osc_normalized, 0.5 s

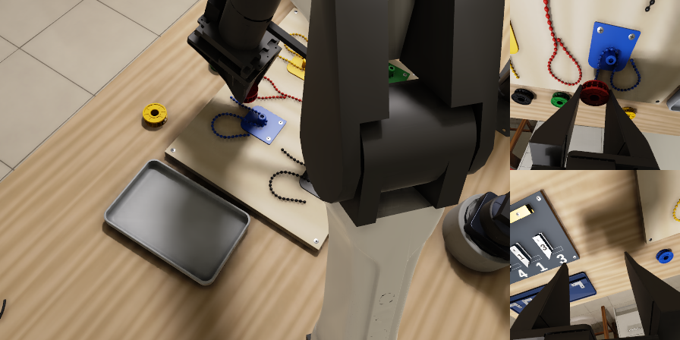R 398 -294 922, 5 5 -100, 7 100 5, 75. L 386 54 857, 23 4 -97, -9 100 2, 35. Camera 178 368 1328, 22 -41 -89, -78 -62 9

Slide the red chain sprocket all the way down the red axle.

[0.000, 0.000, 0.000, 0.000, 0.000, 0.000, -1.00, -0.612, -0.452, 0.076, -0.063, -0.075, 0.000, 0.34]
